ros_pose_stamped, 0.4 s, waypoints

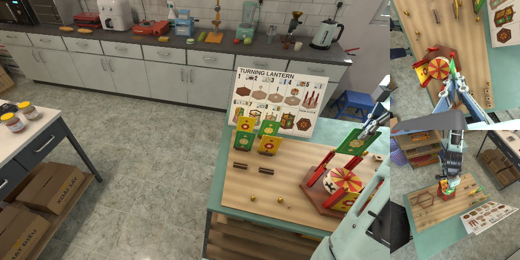R 549 -273 274, -1 0 -100, 100 2 -1, 3. Base. Camera -1 155 720, 68 17 -71, 25 -97 0
pose: {position: {x: 0.5486, y: -0.2725, z: 0.2735}, orientation: {x: -0.700, y: -0.714, z: 0.005, w: 0.004}}
gripper: {position: 0.0028}
base: {forward: 0.0000, left: 0.0000, turn_left: 0.000}

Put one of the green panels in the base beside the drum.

pose: {position: {x: 0.5486, y: -0.2725, z: 0.2635}, orientation: {x: -0.700, y: -0.714, z: 0.005, w: 0.004}}
gripper: {position: 0.0000}
base: {forward: 0.0000, left: -0.0008, turn_left: 0.000}
